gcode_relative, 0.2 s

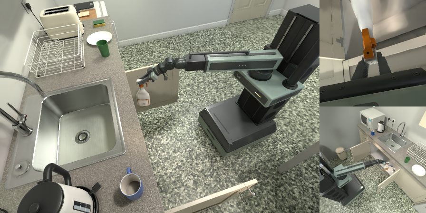R 823 -309 619, 76 -31 -57, 37 93 0, 24. Camera 1006 592 1473, -21 -58 -79, -92 38 -4

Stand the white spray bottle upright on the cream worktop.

G91 G1 X-0.5 Y-0.7 Z16.9 A0.0 B0.0 C0.0 S0.0
